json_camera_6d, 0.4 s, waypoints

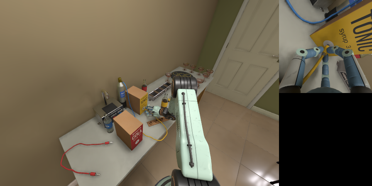R 67 151 968, -71 -1 70, 37 -86 36, 11, tips 0 -14 144, 10 6 143, -12 6 144. Base. Head -38 38. Camera 771, 0 -79 -62
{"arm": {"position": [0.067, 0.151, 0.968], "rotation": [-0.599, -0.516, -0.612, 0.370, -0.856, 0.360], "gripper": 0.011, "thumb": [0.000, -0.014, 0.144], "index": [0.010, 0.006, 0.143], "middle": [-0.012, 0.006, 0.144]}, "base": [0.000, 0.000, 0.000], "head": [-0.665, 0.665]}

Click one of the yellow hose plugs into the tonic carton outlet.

{"arm": {"position": [0.064, 0.150, 0.971], "rotation": [-0.608, -0.509, -0.610, 0.366, -0.861, 0.354], "gripper": 0.000, "thumb": [0.000, 0.003, 0.134], "index": [-0.010, -0.005, 0.130], "middle": [0.010, -0.008, 0.127]}, "base": [0.000, 0.000, 0.001], "head": [-0.663, 0.659]}
